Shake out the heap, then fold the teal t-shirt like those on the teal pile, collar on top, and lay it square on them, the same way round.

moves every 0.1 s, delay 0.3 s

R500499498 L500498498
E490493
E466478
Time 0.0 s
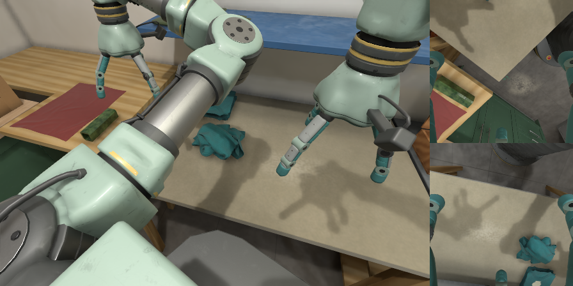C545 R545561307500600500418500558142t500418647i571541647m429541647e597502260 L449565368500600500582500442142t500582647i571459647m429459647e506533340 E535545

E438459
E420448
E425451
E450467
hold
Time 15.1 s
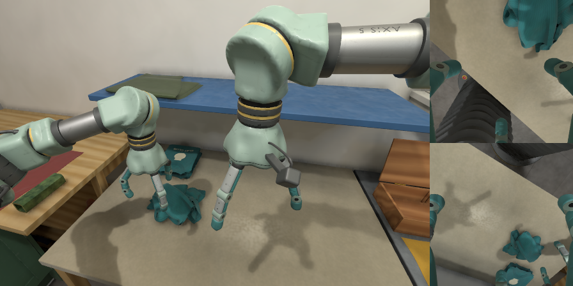C531 R516566316500600500403500525142t500418647i571541647m429541647e581507289 L461598349500600499542500591103t500563647i550471647m450471647e399555321 E514532

L515511509t500492500i490505500m510506500
L515511509t500492500i490506500m510506500
L514511508t500492500i489506500m511506500
L514511508501500500500t500491500i489506500m511506500
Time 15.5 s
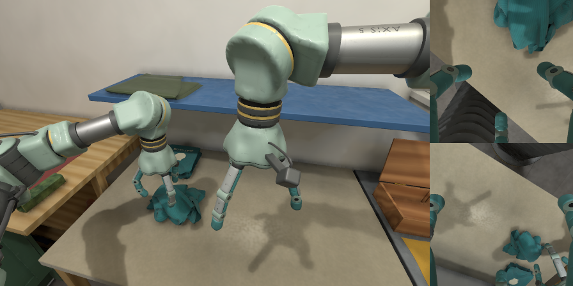C531 R516566316500600500403500525142t500418647i571541647m429541647e581507289 L466602353500600499542501591078t500553647i538478647m462478647e404558324 E514532

L513512508t500488500i490506500m509506500
L513512507t500488500i495503500m505503500
L512512507t500487500i497502500m503502500
L512513506t500497499i496503499m504502499
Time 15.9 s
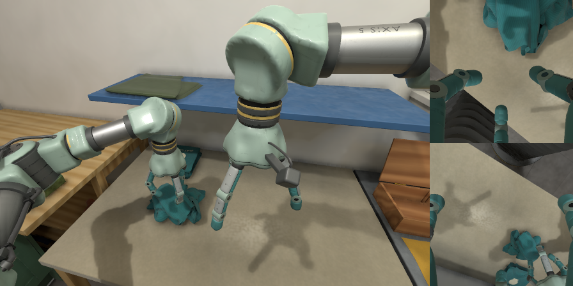C531 R516566315500600500403500525142t500418647i571541647m429541647e581507289 L471607356500600500542500591055t500543647i528484647m473484647e409562327 E514532

L512513506t500490496i486508494m514508494
L512513505t500497499i497501499m503501499
L511513505t500489498i490505496m510506496
L510514504t500501502i507496503m493496503
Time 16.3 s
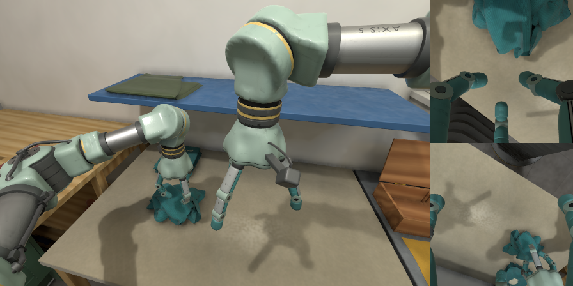C531 R516566315500600500403500525142t500418647i571541647m429541647e581507289 L475612359500600500542500591032t500530645i518490644m482490644e413566328 E514532

L509515503t500500501
L509515503t500503502
L509514502
L508515503
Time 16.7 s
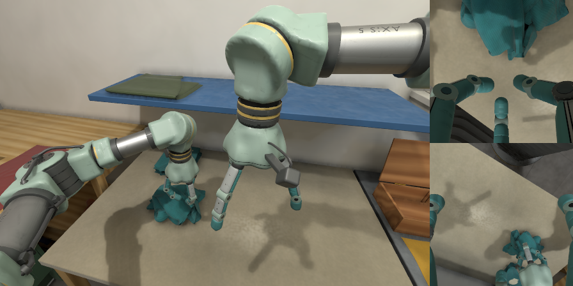C531 R515566315500600500403500525142t500418647i571541647m429541647e581507289 L478617361500600500542500591034t500527646i520488646m480488646e417570329 E514532

L508515502
L507517502
L507516501
L506517501
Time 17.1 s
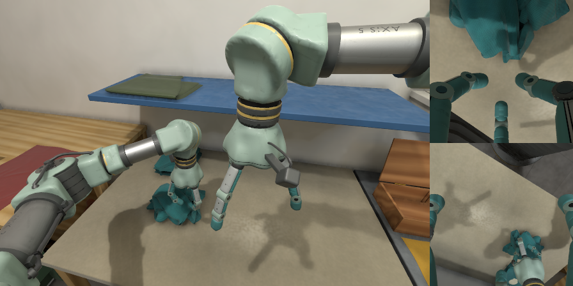C531 R515566315500600500403500525142t500418647i571541647m429541647e581507289 L481623362500600500542500591039t500528647i524486647m476486647e420574330 E514532

L506515501
L505514500
L504511499
L502508499
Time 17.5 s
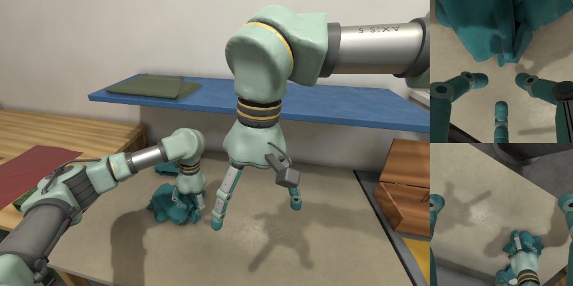C531 R515566315500600500403500525142t500418647i571541647m429541647e581507289 L483630363500600500542500591039t500528647i524486647m476486647e422579329 E514532

L502505499
L501503499
hold
hold
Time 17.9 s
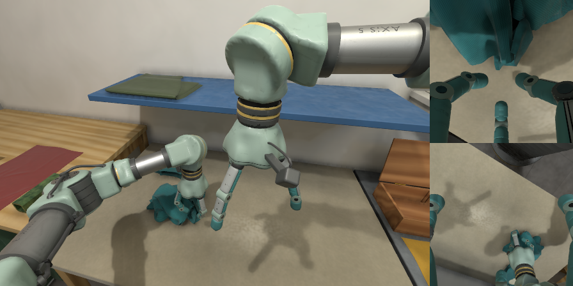C531 R515566315500600500403500525142t500418647i571541647m429541647e581507289 L484634364500600500542500591039t500528647i524486647m476486647e423581329 E514532

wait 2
L501500499500501500500
L501502499500502500500
L501503499500504500500
L501503498500504500500
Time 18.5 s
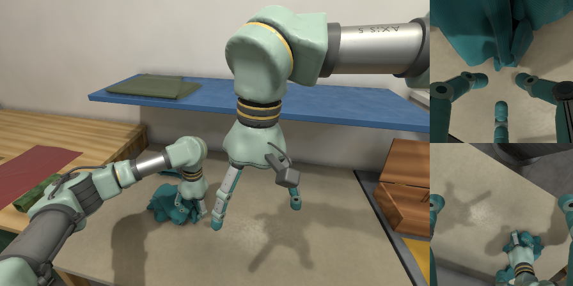C531 R515566315500600500403500525142t500418647i571541647m429541647e581507289 L484634364500600500542500591039t500528647i524486647m476486647e423582329 E514532

L501503498500504500500
L501504498501504500500
L501504499501504500500
L501504499500504500500
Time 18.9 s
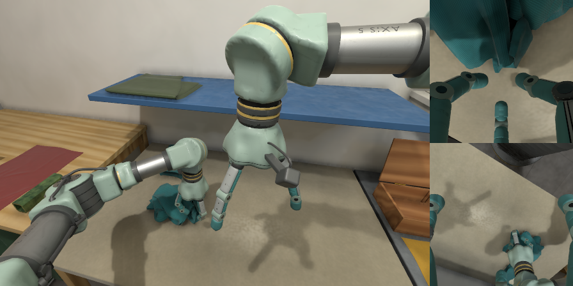C531 R515566315500600500403500525142t500418647i571541647m429541647e581507289 L484636364500600500546500589039t500528647i524486647m476486647e423583328 E514532

L501504499500504500500
L501505499500504500500
L501506499500504500500
L501505499500504500500
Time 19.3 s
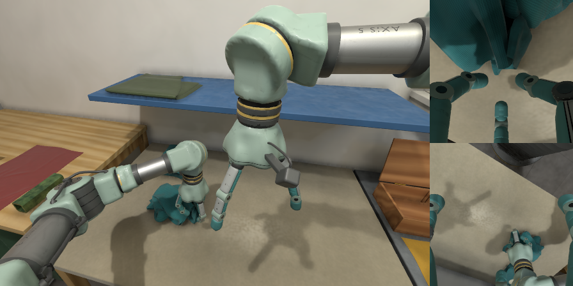C531 R515566315500600500403500525142t500418647i571541647m429541647e581507289 L484638364500600500551500586039t500528647i524486647m476486647e424585328 E514532

L500505499500504500500
L500505499501503500500
L500506499500502500500
L500505499
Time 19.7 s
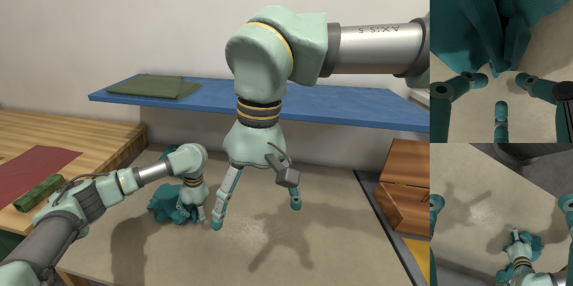C531 R515566315500600500403500525142t500418647i571541647m429541647e581507289 L484641364500600500555500583039t500528647i524486647m476486647e424587327 E514532

L500505500
L500505500
L500505500
L500505500
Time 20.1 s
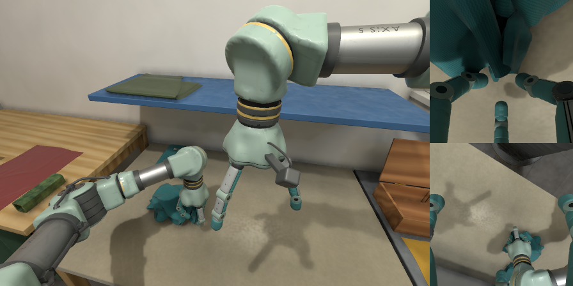C531 R515566315500600500403500525142t500418647i571541647m429541647e581507289 L484643364500600500556500583039t500528647i524486647m476486647e424589327 E514532

L499505500
L499505499
L500505499
L500505499
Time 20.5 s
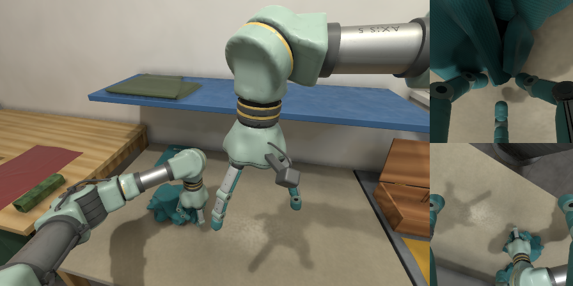C531 R515566315500600500403500525142t500418647i571541647m429541647e581507289 L484645365501600500556500583039t500528647i524486647m476486647e425590326 E514532

L501506499
L501506499
L501506499
L500505499
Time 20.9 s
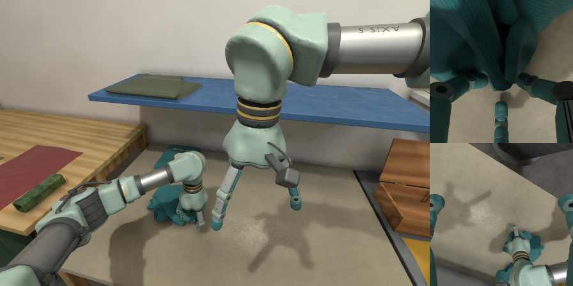C531 R515566315500600500403500525142t500418647i571541647m429541647e581507289 L484648365500600500556500583039t500528647i524486647m476486647e425592326 E514532

L500505498
L500498499i501500500
L500498498
hold
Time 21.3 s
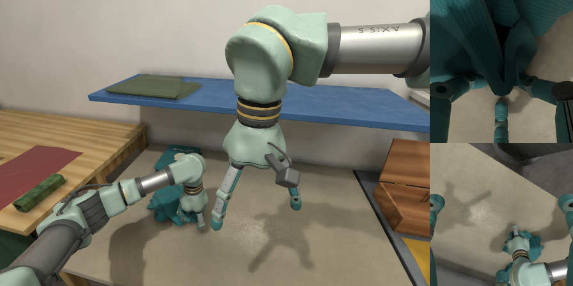C531 R515566316500600500403500525142t500418647i571541647m429541647e581507290 L484649365501600500556499583039t500528647i524486647m476486647e425593326 E514532

hold
hold
hold
hold
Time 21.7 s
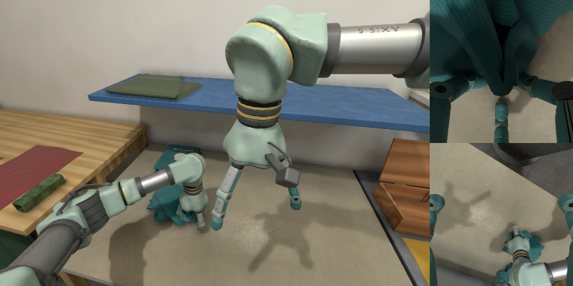C531 R515566316500600500403500525142t500418647i571541647m429541647e581507289 L484649365501600500556500583040t500528647i524486647m476486647e425592325 E514532

L501500499
hold
L501501499
Lt500498500i498501500m502501500
Lt500494498i492504497m508505497
L500501498t500487495i484509493m517510493
L500501498500500501500t500483493i480512490m520512489
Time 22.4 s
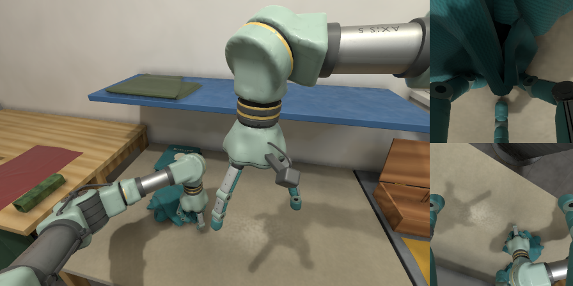C531 R515566316500600500403500525142t500418647i571541647m429541647e581507289 L484649365501600500556499583039t500528647i524486647m476486647e425593326 E514532

Lt500489496i488507494m512507494
Lt500498500i498501500m502501500
L501499499t500503503i504497504m495497505
L501500499t500504503i506497505m494496505
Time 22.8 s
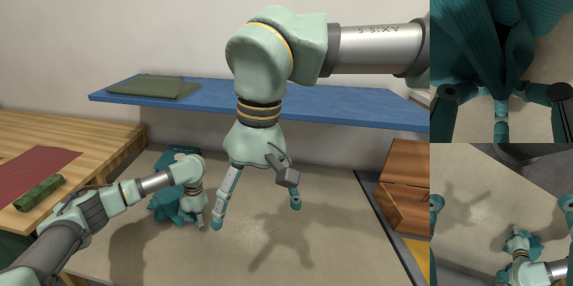C531 R515566315500600500403500525142t500418647i571541647m429541647e581507289 L484650365500600500556500583002t500513641i507496639m494497639e425593325 E514532

Lt500503503i505497504m495497504
hold
L500501499i502499502m498499502
L500501499t500505502i503498501m497498501
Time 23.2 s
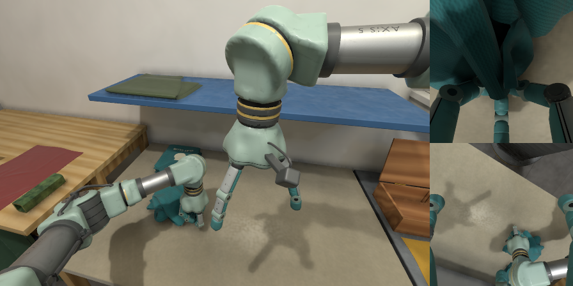C531 R515566316500600500403500525142t500418647i571541647m429541647e581507289 L484650365500600500556500583011t500514643i512493644m488493644e425593326 E514532

Lt500507503i505497502m494497502
Lt500509503i507496502m492496502
Lt500509503i507496502m492496502
L500501498t500509503i507496502m493496502
L500501498t500505502i503499501m497498501
Lt500498500i495503499m505503499
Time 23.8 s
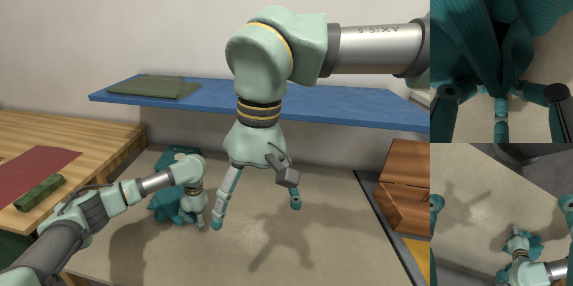C531 R515566316500600500403500525142t500418647i571541647m429541647e581507290 L484650365500600500556500583021t500517645i516490645m484491645e425593326 E514532

L500501499t500492497i487508494m513507494
Lt500485494i480512489m520512489
Lt500484493i481511488m520511488
Lt500487494i485508491m515508491
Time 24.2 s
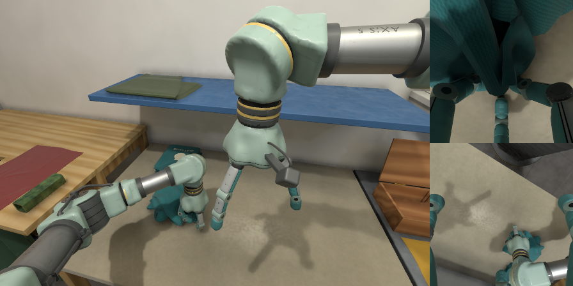C531 R515566316500600500403500525142t500418647i571541647m429541647e581507289 L484650365500600500556500583021t500518645i516491645m484491645e425593326 E514532

L500499498t500490496i489507494m509505495
L500500498t500493497i493505496m506504497
Lt500496499i496503499m502502500
Lt500499500i499502500m500500501
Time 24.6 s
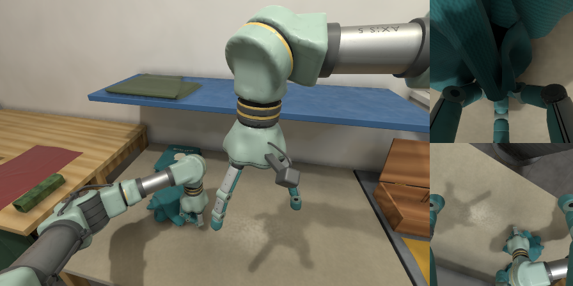C531 R515566315500600500403500525142t500418647i571541647m429541647e581506289 L484650365500600500556500583000t500511643i506495641m495497640e425593325 E514532

Lt500498500
L500502499t500495498i495504497m504503498
Lt500493497i492505496m507504496
L500501498t500486492i484510488m515509489
L500501498t500482489i479513484m520511484
Lt500481489i479514483m520512484
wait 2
Lm520512483
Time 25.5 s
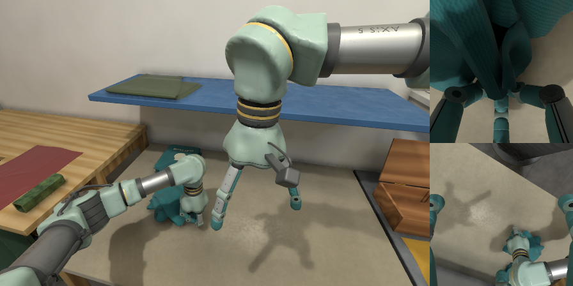C531 R515566316500600500403500525142t500418647i571541647m429541647e580507289 L484650365500600501556500583000t500510644i506495642m495497642e425593325 E514532

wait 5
L500498498
L501498498
L501495497
L503491496t500481488i478514482
L503486496500501500500
L504482495
L504478495
